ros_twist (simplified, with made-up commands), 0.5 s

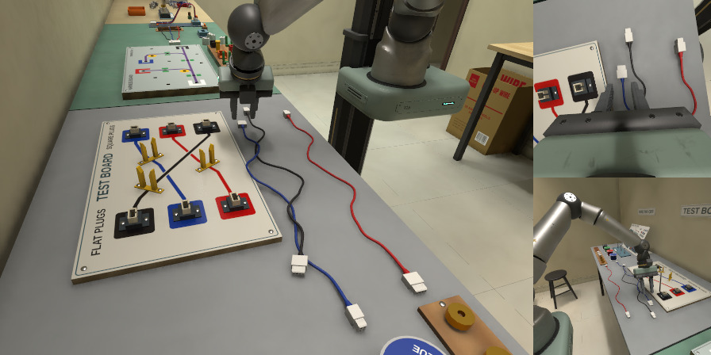R 123 -472 852, -42 5 -91, 13 99 0, 32. Camera 823 -648 1172, -78 27 -57, 30 95 4

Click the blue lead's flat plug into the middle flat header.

twist: {linear: {x: -0.011, y: 0.001, z: -0.015}, angular: {x: 0.00, y: 0.00, z: -0.01}}
gripper: {position: 0.027}
